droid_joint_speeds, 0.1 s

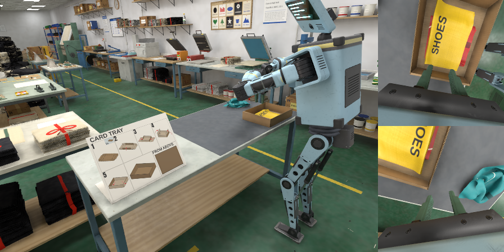R joints 91 36 -93 93 -104 79 -66, 509 -186 946, 12 0 -99, 82 57 10, 40. L joints 73 24 -74 108 69 -93 -11, 385 35 953, 0 -15 -99, -100 0 0, 40. Torso joints 506. Base. Camera -519 1455 1474, 71 -58 -40, -65 -76 -5

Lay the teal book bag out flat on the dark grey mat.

[-0.08, -0.34, -0.12, -0.97, -0.12, -0.33, -1.45, 0.64, 0.00, 0.00, 0.00, 0.01, 0.00, 0.00, 0.01, 0.63, 0.000, 0.000, 0.000, 0.00]
